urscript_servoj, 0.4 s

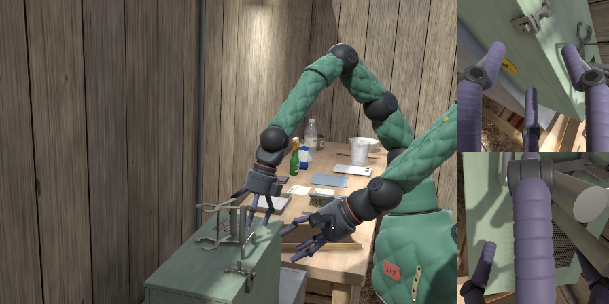R joints 0 23 6 106 -37 30 -63, 580 -207 1231, 32 2 -95, 95 0 32, 102. L joints -1 19 13 109 -101 -17 -34, 608 66 1280, 55 -54 -64, 45 -45 77, 61. Torso joints 462. Camera 1268 1025 1800, -44 -86 -25, -90 44 3
servoj([-0.0030, 0.4084, 0.0998, 1.8568, -0.6447, 0.5289, -1.1032]) # right
rq_move(1) # right
servoj([-0.0149, 0.3396, 0.2318, 1.8987, -1.7599, -0.2940, -0.5937]) # left
rq_move(102) # left
set_torso([0.462])

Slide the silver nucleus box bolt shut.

servoj([-0.0522, 0.2286, 0.0774, 1.9858, -0.5886, 0.6115, -1.1292]) # right
servoj([0.0199, 0.2846, 0.1972, 1.9737, -1.8372, -0.3196, -0.5418]) # left
